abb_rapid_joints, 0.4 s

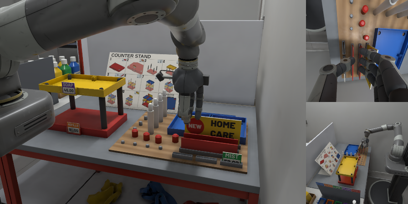R joints 100 71 78 109 -97 74 -14, 466 -368 148, 18 1 -98, 98 -2 18, 11, tips 0 -18 176, 30 16 178, 0 16 178, -30 16 177. Torso joints 822. Base. Camera -369 -525 491, 90 30 -33, 31 -95 -1
MoveAbsJ [99.7,71.3,78.4,109.5,-96.9,74.5,-13.9], vmax, fine, tool0;
g_MoveTo 10.5;
Set_thumb [0.0,-17.7,175.5];
Set_index [30.3,15.6,177.9];
Set_middle [0.0,16.1,177.6];
Set_ring [-30.3,16.0,177.5];
Set_torso [822.0];
Set_base [0.0,0.0,0.0];

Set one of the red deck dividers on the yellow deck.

MoveAbsJ [98.8,76.0,73.5,99.5,-97.6,72.6,-22.7], vmax, fine, tool0;
Set_thumb [0.0,-17.0,175.5];
Set_index [30.3,15.7,177.8];
Set_middle [0.0,15.4,177.5];
Set_ring [-30.3,15.6,177.5];
Set_base [0.2,0.0,0.0];
